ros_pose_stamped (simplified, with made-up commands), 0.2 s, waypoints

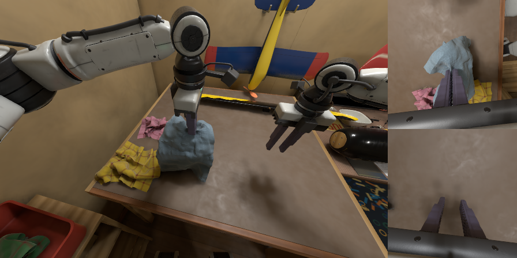R 434 -293 927, 1 5 -100, -19 -98 -5, 35. L 444 6 1004, 9 -1 -100, -98 20 -9, 3. Base. Head 0 45. Camera 151 0 1300, 71 0 -71, 0 -100 0
right_pose: {position: {x: 0.4343, y: -0.2934, z: 0.9271}, orientation: {x: -0.995, y: 0.093, z: -0.004, w: 0.023}}
right_gripper: {position: 0.0351}
left_pose: {position: {x: 0.4445, y: 0.0063, z: 1.0036}, orientation: {x: -0.633, y: 0.773, z: -0.033, w: 0.032}}
left_gripper: {position: 0.0033}
base: {forward: 0.0000, left: 0.0000, turn_left: 0.000}
head: {pan: 0.002, tilt: 0.786}

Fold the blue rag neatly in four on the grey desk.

right_pose: {position: {x: 0.4342, y: -0.2932, z: 0.9270}, orientation: {x: -0.995, y: 0.094, z: -0.003, w: 0.024}}
left_pose: {position: {x: 0.4679, y: -0.0210, z: 1.0017}, orientation: {x: -0.622, y: 0.779, z: -0.062, w: 0.052}}
left_gripper: {position: 0.0000}
base: {forward: 0.0000, left: 0.0001, turn_left: 0.000}
head: {pan: 0.005, tilt: 0.785}
